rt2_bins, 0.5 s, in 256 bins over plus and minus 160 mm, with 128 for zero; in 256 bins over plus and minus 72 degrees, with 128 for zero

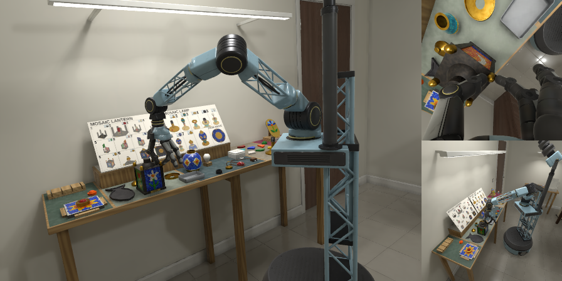R 718 260 150, 6 0 -100, -100 -2 -6, 15, tips 0 -21 176, 30 94 176, 0 17 177, -30 100 175. Base. Camera -53 1395 502, 39 -90 -20, -92 -38 -9

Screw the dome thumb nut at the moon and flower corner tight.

0 128 127 146 128 128 128 199 128 118 129 128 143 120 128 139 129 128 138 122 128 128 128
